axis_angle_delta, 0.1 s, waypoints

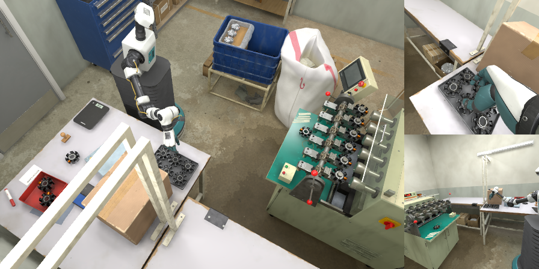R 588 -571 974, 29 10 -95, 32 -95 0, 25, tips 15 19 124, 15 75 125, 6 43 75, -10 40 66, -21 39 60. Base. Camera 1064 -1273 2469, -22 48 -85, 91 40 0

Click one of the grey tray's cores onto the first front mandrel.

position: -1.0 -2.6 -6.0; rotation: 0.03 -0.04 1.00 6.7; gripper: 2.6; thumb: 0.0 0.0 0.0; index: 0.0 0.0 0.0; middle: 0.1 0.0 0.0; ring: 0.0 0.0 0.0; little: 0.0 0.0 0.0
base: 0.0 0.0 0.0
